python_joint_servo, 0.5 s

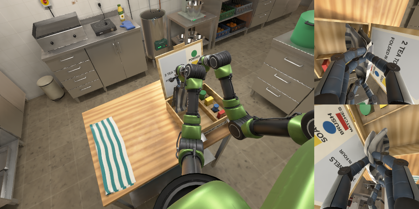R joints 5 27 112 0 -82 -163, 676 -250 312, 33 16 -93, -91 30 -27, 0, tips 0 1 144, 12 20 145, -12 13 150. L joints -37 39 89 -30 -75 -150, 676 -127 315, 34 -6 -94, 94 -1 35, 0, tips 0 6 143, 12 -10 145, -12 -7 147. Torso joints 692. Base. Camera 97 249 952, 61 -22 -76, -46 -88 -11
right.servo_j([0.092, 0.473, 1.958, 0.006, -1.426, -2.847])
right.gripper.move(0.000)
right.move_thumb(0.000, 0.001, 0.144)
right.move_index(0.012, 0.020, 0.145)
right.move_middle(-0.012, 0.013, 0.150)
left.servo_j([-0.638, 0.687, 1.556, -0.516, -1.305, -2.616])
left.gripper.move(0.000)
left.move_thumb(0.000, 0.006, 0.143)
left.move_index(0.012, -0.010, 0.145)
left.move_middle(-0.012, -0.007, 0.147)
torso.move(0.692)
base.move(0.000, 0.000, 0.000)

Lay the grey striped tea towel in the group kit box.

right.servo_j([0.086, 0.499, 1.743, 0.000, -1.245, -2.846])
right.move_thumb(0.000, 0.014, 0.137)
right.move_index(0.012, 0.015, 0.144)
right.move_middle(-0.012, -0.011, 0.140)
left.servo_j([-0.585, 0.729, 1.329, -0.495, -1.137, -2.560])
left.move_thumb(0.000, -0.005, 0.138)
left.move_index(0.012, -0.003, 0.142)
left.move_middle(-0.012, 0.007, 0.141)
